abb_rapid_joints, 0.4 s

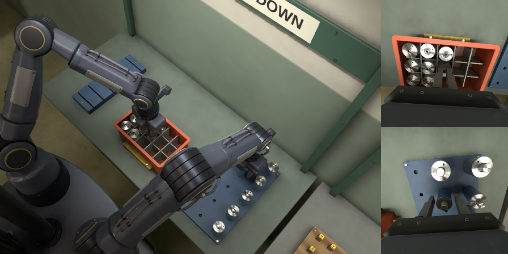R joints -2 41 -15 81 -11 56 -3, 546 -293 58, 1 0 -100, 0 -100 0, 50. L joints -8 42 33 100 -43 64 62, 417 9 96, 0 0 -100, 0 -100 0, 8. Torso joints 511. Base. Camera 79 -458 1138, 37 32 -87, 69 -72 3
T_ROB_R: MoveAbsJ [-2.3,41.1,-15.4,80.6,-11.4,56.2,-2.8], vmax, fine, tool0;
T_ROB_R: g_MoveTo 49.8;
T_ROB_L: MoveAbsJ [-8.1,42.0,32.6,100.3,-42.7,63.6,62.4], vmax, fine, tool0;
T_ROB_L: g_MoveTo 8.5;
Set_torso [510.8];
Set_base [0.0,0.0,0.0];

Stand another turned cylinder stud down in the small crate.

T_ROB_R: MoveAbsJ [-2.3,41.1,-15.4,80.6,-11.4,56.3,-2.8], vmax, fine, tool0;
T_ROB_R: g_MoveTo 9.8;
T_ROB_L: MoveAbsJ [-8.2,42.6,32.1,100.6,-43.2,62.7,62.7], vmax, fine, tool0;
T_ROB_L: g_MoveTo 23.5;
Set_base [0.0,0.1,0.0];
